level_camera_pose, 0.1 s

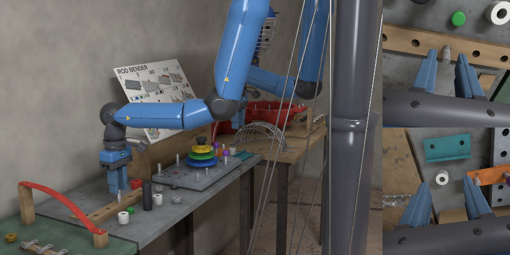R 182 409 1737, 0 100 0, -51 0 -86, 46. L -232 475 1231, 1 100 1, -51 1 -86, 28. Base. Camera 546, -1 23 97, 100 2 0
R546602684500600500449500414046 L442619558501600501449501414028 B500500500

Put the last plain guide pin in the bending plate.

L442622558500600501449501414028
